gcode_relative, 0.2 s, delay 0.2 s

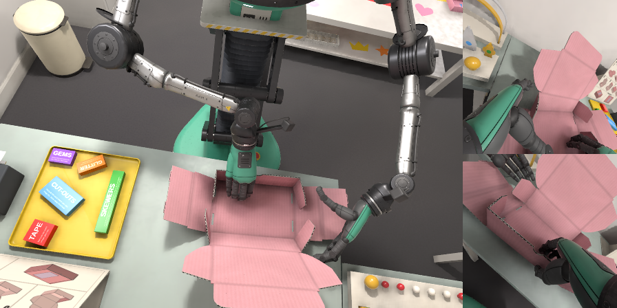R 397 17 782, -11 -1 -99, 99 9 -11, 36, tips 16 46 122, 22 97 126, 5 98 124, -12 97 122, -27 97 106. L 524 186 844, -11 -92 -37, -94 -2 33, 96, tips 15 36 106, 21 -130 107, 4 -130 108, -13 -131 104, -31 -125 84. Base. Camera 680 -75 1524, -43 7 -90, -6 99 10

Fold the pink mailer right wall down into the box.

T1 G91 G1 X0.0 Y0.0 Z0.0 A0.0 B0.0 C0.0 S20.6
T2 G91 G1 X-9.6 Y-15.3 Z-4.3
